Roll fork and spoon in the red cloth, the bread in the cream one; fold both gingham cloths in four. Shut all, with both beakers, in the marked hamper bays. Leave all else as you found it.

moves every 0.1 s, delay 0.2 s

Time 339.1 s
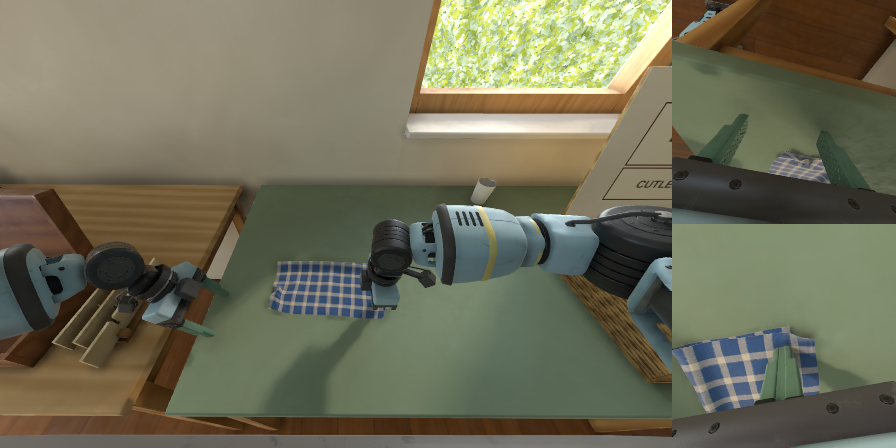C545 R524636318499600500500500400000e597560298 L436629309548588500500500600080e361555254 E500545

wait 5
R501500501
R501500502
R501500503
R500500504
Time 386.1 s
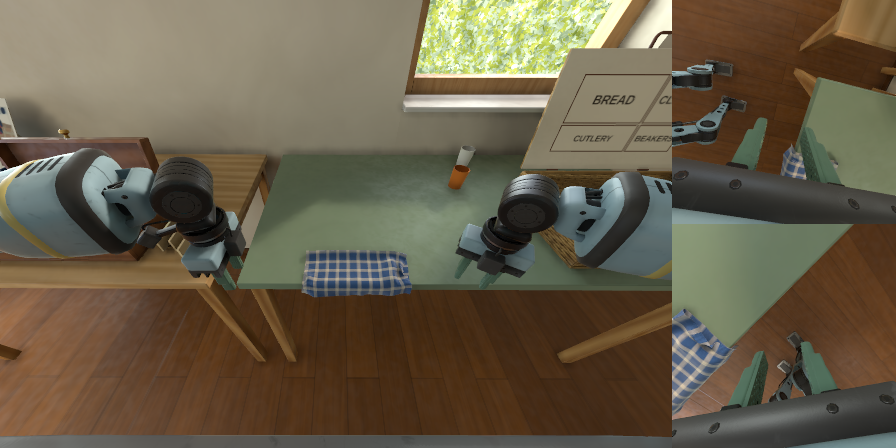C545 R574614322501600500586500449040e632548274 L449604317500600500500500600040e381546285 E500545

B480504500
B491502500
hold
hold
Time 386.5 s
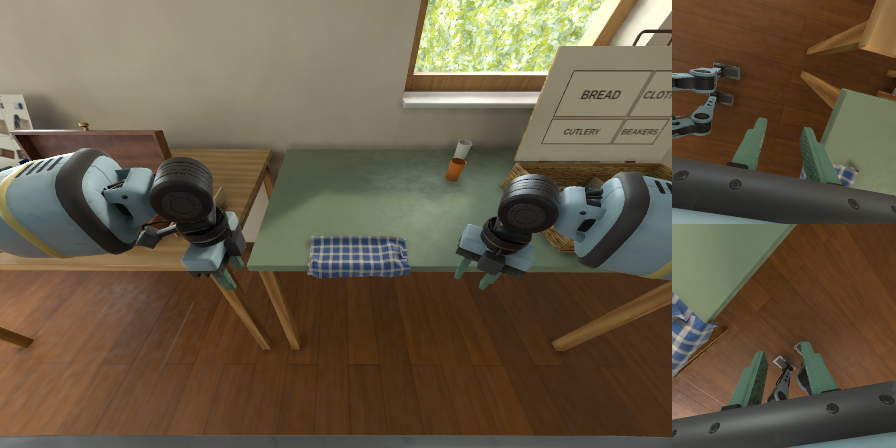C544 R574614322501600500586500449040e632548272 L449604317500600500500500600040e380546283 E500545

hold
hold
hold
hold
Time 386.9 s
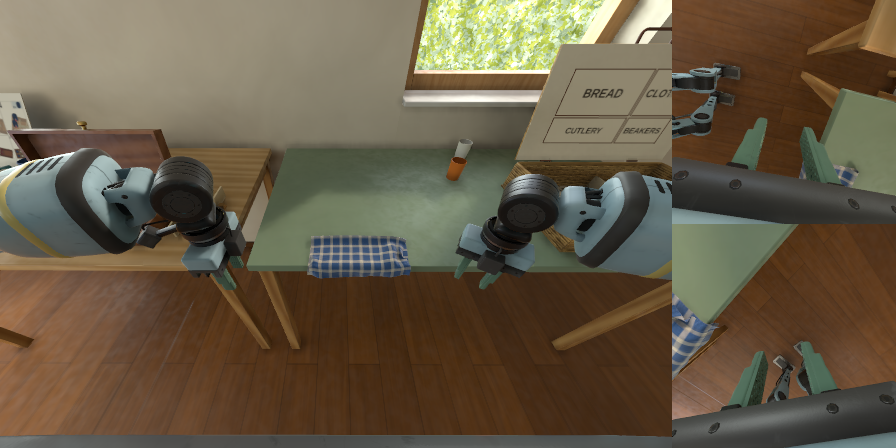C545 R574614322501600500586499449040e632548271 L449604316500600500500500600040e380546281 E500545

hold
R498501500502502501510
R496502501505505502500
R495503501507507503500
R494504501509509503500
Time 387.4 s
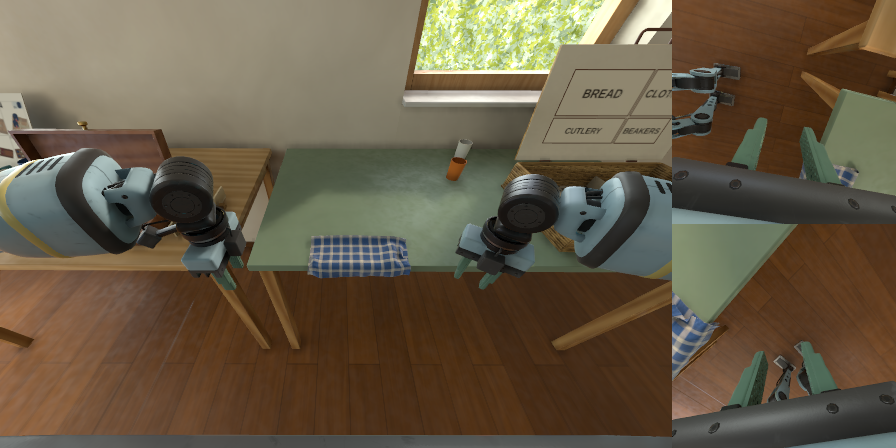C545 R574614322501600500586500449040e632548270 L449604316500600500500500600040e380546282 E500545

R493505502510510503500
R492504502510510504500
R493504502510510504500
R493504502509509504500
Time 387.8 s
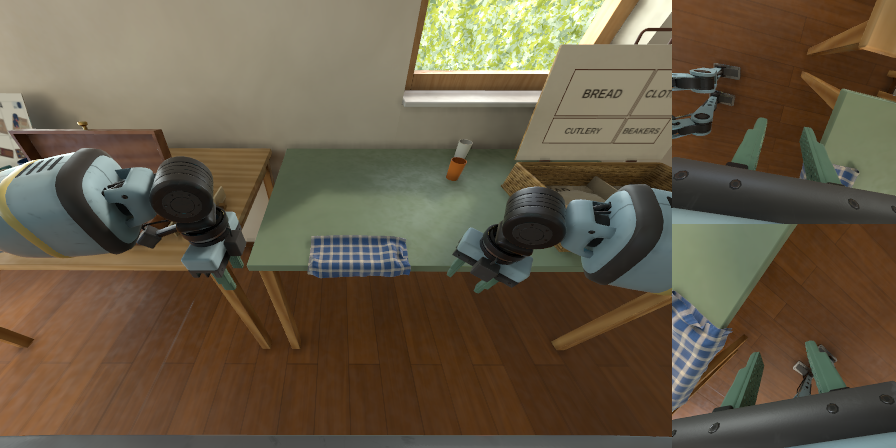C545 R572616322497599514578511438050e634549268 L449604316500600500500500600040e380546282 E500545

R493504502509509503500
R493504502510510503500
R494504501510510504500
R494504501510509504500
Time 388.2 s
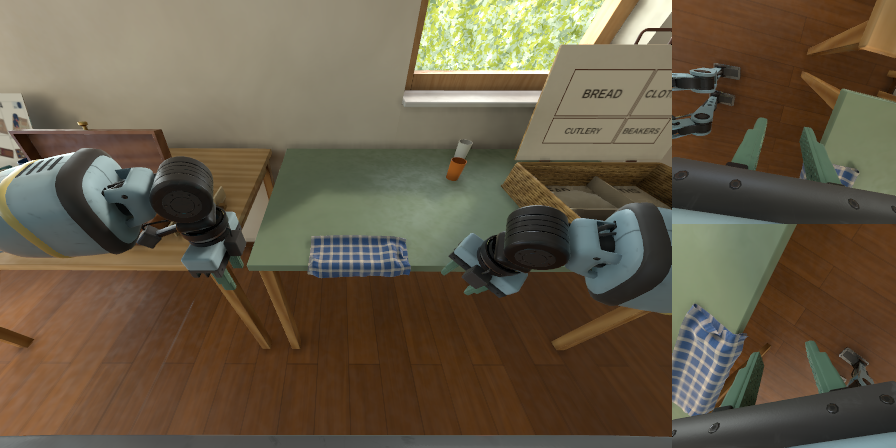C545 R568617323494596528568525431050e636552265 L449604316500600500500500600040e380546282 E500545

R494503502510509503500
R493503502509510503500
R493503502509510504500
R494504502510510504500
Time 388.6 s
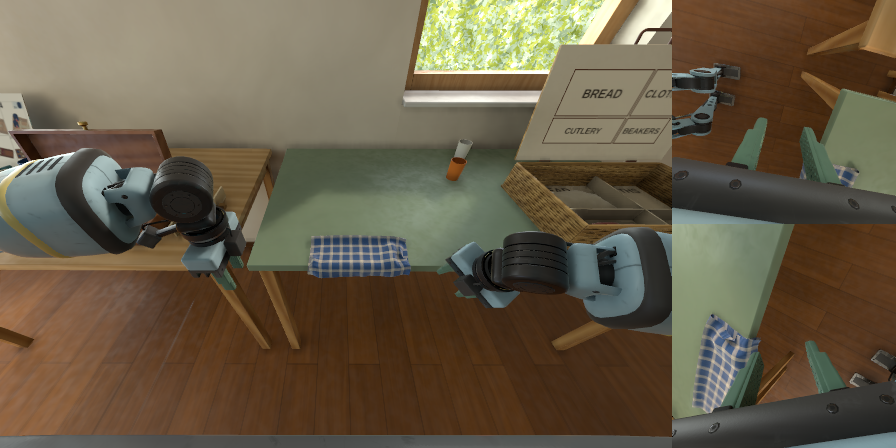C545 R566619324494590543555539426050e636555264 L449604316500600500500500600040e380546282 E500545

R495504501510510503500
R494503501510509503500
R494504502510508503500
R493505502511508504500e495511505
